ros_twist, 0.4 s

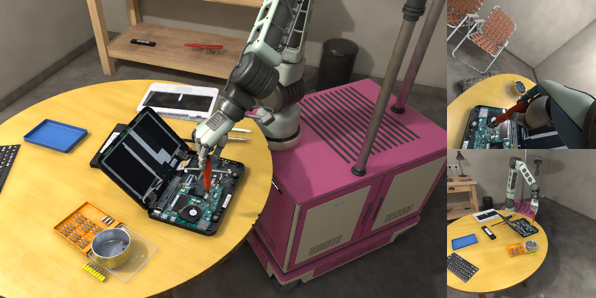R 682 285 944, 11 -4 -99, 97 23 10, 3, tips 14 33 104, 16 62 108, 5 34 54, -8 32 49, -18 32 45. Camera 917 862 1523, -32 -68 -66, -91 42 0

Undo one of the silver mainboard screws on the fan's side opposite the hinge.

twist: {linear: {x: 0.002, y: -0.007, z: 0.000}, angular: {x: 0.01, y: 0.01, z: 0.98}}
gripper: {position: 0.000}
thumb: {thumb_x: 0.000, thumb_y: 0.000, thumb_z: 0.000}
index: {index_x: 0.000, index_y: 0.000, index_z: 0.000}
middle: {middle_x: 0.000, middle_y: 0.000, middle_z: 0.000}
ring: {ring_x: 0.000, ring_y: 0.000, ring_z: 0.000}
little: {little_x: 0.000, little_y: 0.000, little_z: 0.000}
